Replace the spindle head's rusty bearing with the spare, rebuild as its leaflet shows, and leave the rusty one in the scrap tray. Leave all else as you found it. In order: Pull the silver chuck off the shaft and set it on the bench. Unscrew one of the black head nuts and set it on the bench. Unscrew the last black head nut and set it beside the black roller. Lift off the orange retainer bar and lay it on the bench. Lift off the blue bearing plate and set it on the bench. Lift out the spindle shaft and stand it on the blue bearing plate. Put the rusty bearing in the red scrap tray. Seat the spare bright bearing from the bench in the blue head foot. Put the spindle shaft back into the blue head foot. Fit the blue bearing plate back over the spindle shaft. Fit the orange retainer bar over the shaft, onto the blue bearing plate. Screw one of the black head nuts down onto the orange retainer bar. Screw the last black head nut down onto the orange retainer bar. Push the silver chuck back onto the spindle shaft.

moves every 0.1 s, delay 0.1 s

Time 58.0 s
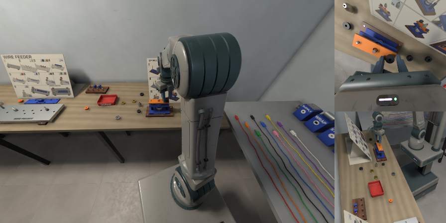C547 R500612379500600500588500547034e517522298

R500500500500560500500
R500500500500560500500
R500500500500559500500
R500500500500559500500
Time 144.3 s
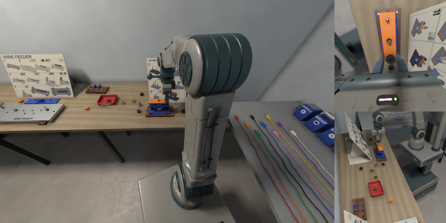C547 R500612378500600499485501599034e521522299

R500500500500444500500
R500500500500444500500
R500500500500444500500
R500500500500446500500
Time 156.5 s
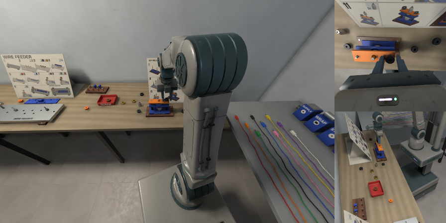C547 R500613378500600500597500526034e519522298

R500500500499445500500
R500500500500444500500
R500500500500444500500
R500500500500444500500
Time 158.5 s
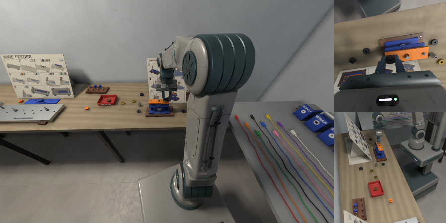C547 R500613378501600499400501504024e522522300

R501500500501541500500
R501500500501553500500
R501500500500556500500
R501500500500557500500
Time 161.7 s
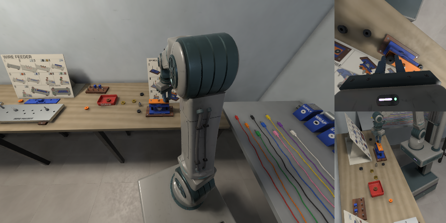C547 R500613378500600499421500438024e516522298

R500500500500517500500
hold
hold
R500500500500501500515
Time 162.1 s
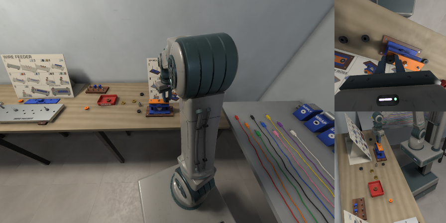C547 R500613378500600499411500454024e516522298

hold
hold
hold
R500498500
R500488500
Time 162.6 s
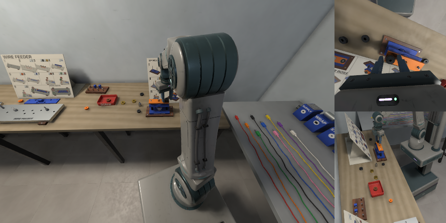C547 R500613378500600499411500455039e516522298

R498479500500497500500
R488480500500481500500
R477486500500463500500
R471496500500453500500
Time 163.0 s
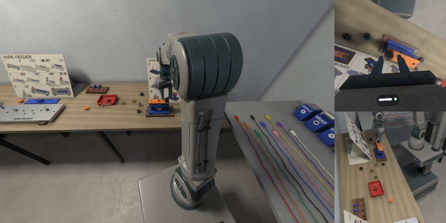C547 R498606378500600499417500445039e516522296

R470502499500450500500
R470506499500449500500
R469506499500449500500
R469506500500449500500
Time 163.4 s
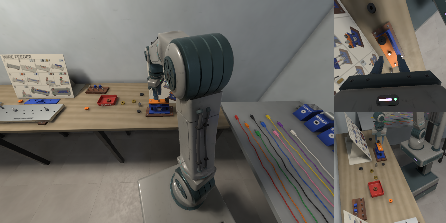C547 R485606378501600500475500403039e513523298

R469505500499449500500
R470505500499449500500
R470506499500449501500
R469506499500449501500
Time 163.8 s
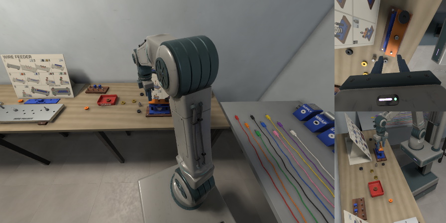C547 R472608378501600499549499413039e510525303

R469507499500449500500
R469513500500449500500
R472521500500453500500
R481535500500468501500
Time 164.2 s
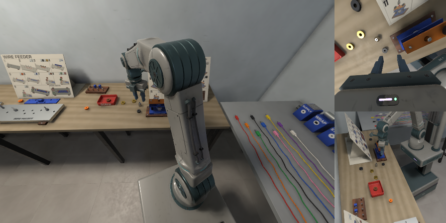C547 R459612377501600500596499472039e505527308

R491545499500484501500
R498539499500494500500
R499527500
R500513500
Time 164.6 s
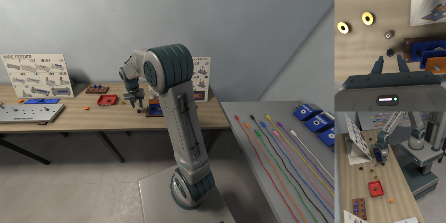C547 R453628377501600499600499503039e501531314

hold
hold
R500500500
R500501500
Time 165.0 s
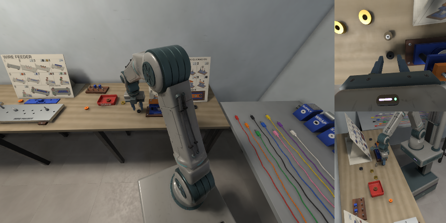C547 R453632377501600500600499503039e501532315

R500506500
R501511500
R501512501
R501510501
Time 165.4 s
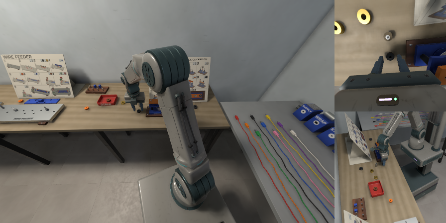C547 R453634377501600499600499503039e500532316

R500507500
R500504500
hold
hold
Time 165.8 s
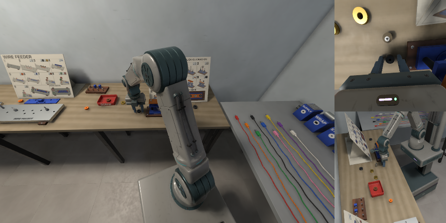C547 R453638377501600500600499503039e499533318

R500500500500500500461
hold
hold
hold
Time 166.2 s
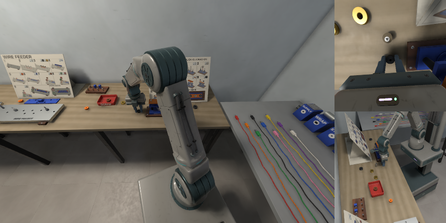C547 R453638377501600500600499503024e499533318

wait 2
R501488500500499500500
R502475500500496500500
R505463500500483500500
R508457500499469500500
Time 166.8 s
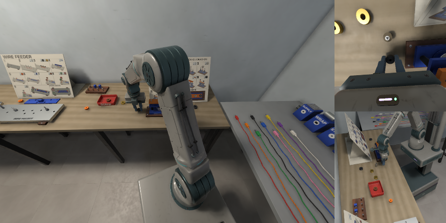C547 R454633377501600500600499506024e501532316

R511463500499459500500
R513474500500453500500
R514483501500450500500
R514488501500449500500
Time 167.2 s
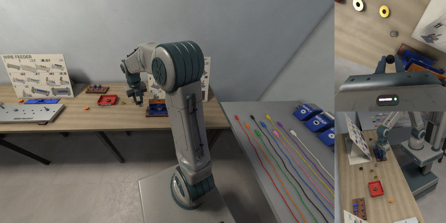C547 R458618377500600499581500559024e508528311

R513491500500449500500
R512492500500449500500
R513491500500449500500
R514491500500449500500
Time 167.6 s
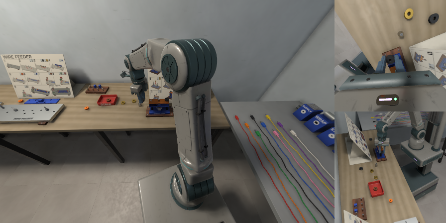C547 R464613378500600499517501598024e513527310

R513492500500449500500
R513492500500449499500e512498498
R513491500500449499500
R514491500500450500500
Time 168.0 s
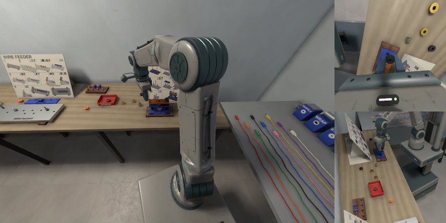C547 R469609378500600499444501583024e518526308

R512493500500450500500
R512496500499453500500
R509503500499465500500
R506509500500479500500
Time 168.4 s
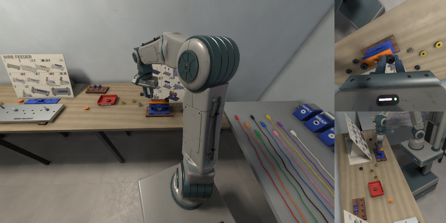C547 R475606378501600499403501524024e521525307

R502508500500490500500
hold
hold
hold
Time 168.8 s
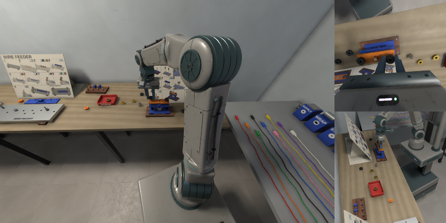C547 R476609378501600499400501505024e522525308

R500501500
R500503500
R500505499
R500505499
R500505500
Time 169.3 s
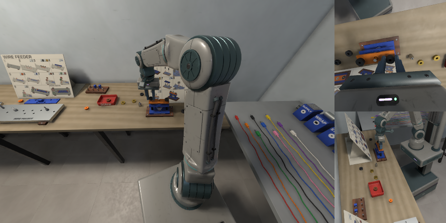C547 R476610378501600499400501505024e522525308

R500505500500499500500
R500504500
hold
R501502500
hold
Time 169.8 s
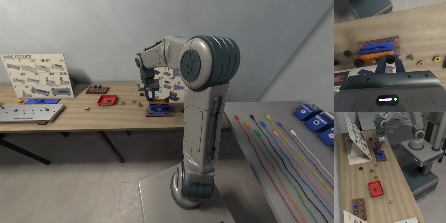C547 R476612378500600499400500504024e522525308

hold
R501502500500523500500
R501502500500547500500
R501502500500556500500
R501502500500557500500
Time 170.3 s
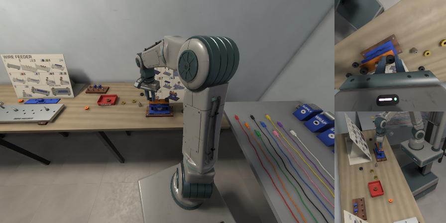C547 R476612378500600499411500546024e521525308

R501502500500557499500
R501502500500556499500
R501502499500556500500
R501502499500557500500
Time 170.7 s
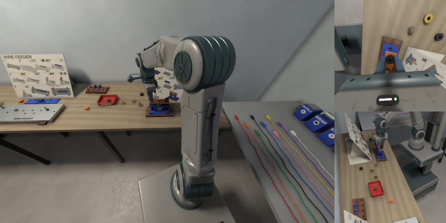C547 R476612378500600499474501597024e519525306

R501502499500557499500
R501502499500557499500
R501502499500557500500
R501502499500557500500
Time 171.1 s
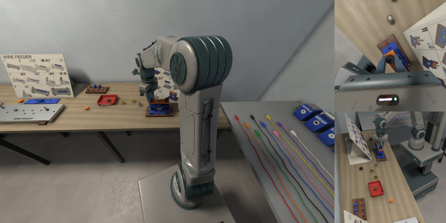C547 R476612378500600500555500584024e517524305

R501502499500557500500
R501502499500556500500
R501502499500556500500
R501502499500557500500
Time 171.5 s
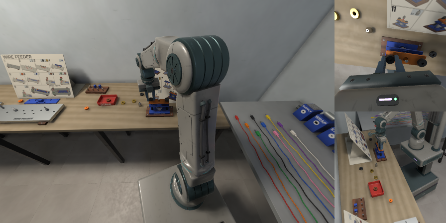C547 R476612378500600500599500516024e515524304

R501502499499557500500
R501502499499557500500
R501502499500557500500
R500502499500557500500
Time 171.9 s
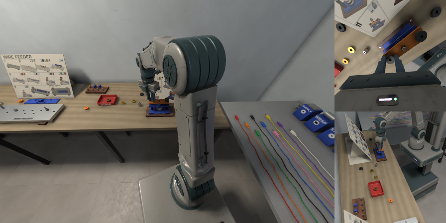C547 R476612378500600500578500437024e513524303

R500501499500556500500
R500501499500556500500
R500501499500557500500
R500501499500553500500
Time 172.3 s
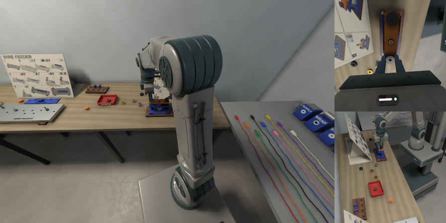C547 R476612378500600500505500400024e512524302

R500500499500533500500
R500500499500512500500
hold
hold
